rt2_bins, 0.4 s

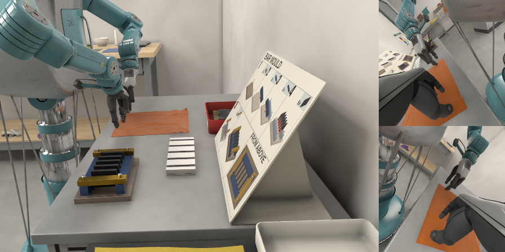R 277 -146 40, -1 -1 -100, 22 97 -1, 21, tips 16 21 124, 15 71 125, 6 43 74. L 278 39 40, 0 0 -100, -17 98 0, 20, tips 15 -23 124, 15 -72 125, 7 -43 74. Base. Camera 508 -1170 383, 0 94 -34, 100 -1 -3

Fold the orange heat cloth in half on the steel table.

0 142 125 133 128 128 81 200 128 128 128 128 128 128 128 128 128 142 133 134 128 128 178 202 128 128 128 128 128 128 128 128 128 128 128 128
